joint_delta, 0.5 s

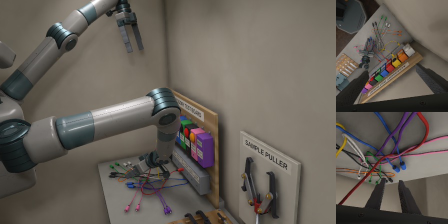R joints 104 24 -147 98 -159 -33 -132, 542 -21 919, -20 78 -59, -97 -25 -1, 35. L joints 137 -16 135 27 57 111 126, 698 88 1485, 13 -19 -97, 82 57 0, 128. Torso joints 753. Base. Camera -49 -1100 1572, 59 76 -28, 78 -62 -6

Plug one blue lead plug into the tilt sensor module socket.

R486492502491495498494500 B500500500
